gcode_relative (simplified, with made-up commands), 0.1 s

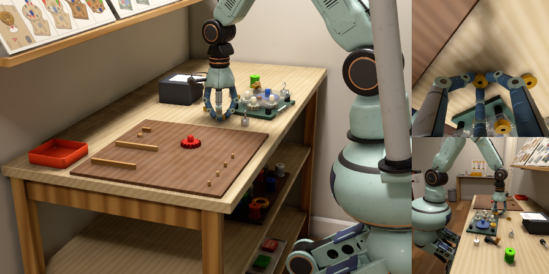R 394 -121 17, -1 0 -100, 24 -97 0, 24, tips 0 -20 146, 17 10 146, -18 10 146. Base. Camera -100 1387 554, 32 -88 -36, -94 -33 -1

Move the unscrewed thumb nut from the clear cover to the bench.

G91 G1 X0.0 Y0.0 Z0.0 A0.0 B0.0 C0.0 S26.4
M100 (thumb) 0.0 -4.2 1.4
M100 (index) 5.6 3.0 1.5
M100 (middle) -5.7 3.1 1.6
